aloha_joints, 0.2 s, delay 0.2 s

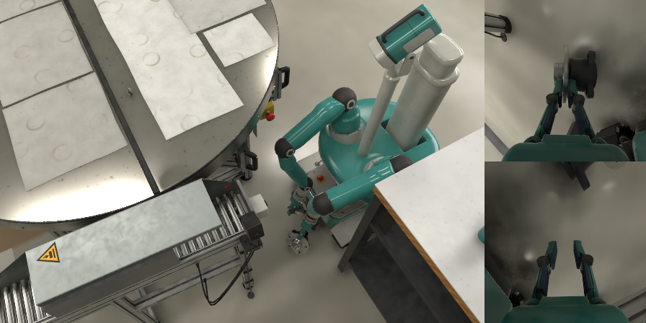R joints -2 100 101 22 -42 -104, 382 -39 82, 31 9 -95, 95 -12 30, 30. L joints -2 94 106 36 -54 -95, 427 109 126, 43 17 -89, -78 -44 -45, 8. Torso joints 132. Camera 941 670 2212, -19 -45 -87, -88 46 -5
[-0.037, 1.648, 1.842, 0.630, -0.940, -1.650, 0.08, -0.038, 1.753, 1.766, 0.385, -0.729, -1.813, 0.31, 0.132]

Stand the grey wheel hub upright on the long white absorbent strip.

[0.060, 1.618, 1.911, 0.401, -0.981, -1.823, 0.00, 0.011, 1.810, 1.521, 0.001, -0.577, -1.758, 0.31, 0.133]
